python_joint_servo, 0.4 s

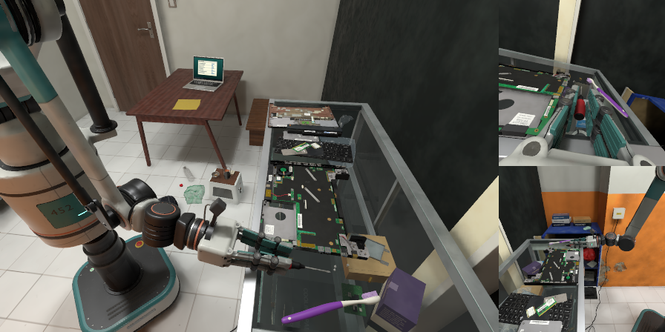R joints -20 58 165 65 21 114, 744 356 1020, 76 63 -16, 64 -77 0, 20. Torso joints 206. Camera 910 151 1462, -62 48 -63, 61 79 0
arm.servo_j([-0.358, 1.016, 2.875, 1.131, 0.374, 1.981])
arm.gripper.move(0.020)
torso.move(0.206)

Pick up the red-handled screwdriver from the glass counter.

arm.servo_j([-0.356, 0.987, 2.859, 1.133, 0.375, 1.979])
arm.gripper.move(0.000)
